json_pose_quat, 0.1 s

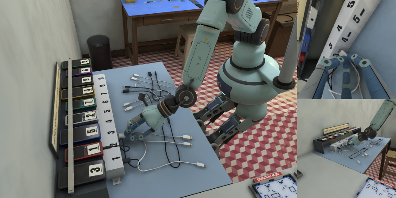R 602 298 30, 84 1 -55, -55 -2 -84, 1, tips 0 -6 145, 9 5 150, -9 4 149. Base. Camera 659 833 672, -18 -73 -66, -97 24 0
{"arm": {"position": [0.602, 0.298, 0.030], "rotation": [0.336, -0.630, 0.614, -0.335], "gripper": 0.001, "thumb": [0.000, -0.006, 0.145], "index": [0.009, 0.005, 0.150], "middle": [-0.009, 0.004, 0.149]}, "base": [0.000, 0.000, 0.000]}

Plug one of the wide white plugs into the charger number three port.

{"arm": {"position": [0.608, 0.297, 0.032], "rotation": [0.338, -0.629, 0.614, -0.336], "gripper": 0.000, "thumb": [0.000, -0.007, 0.145], "index": [0.008, 0.004, 0.148], "middle": [-0.008, 0.004, 0.148]}}
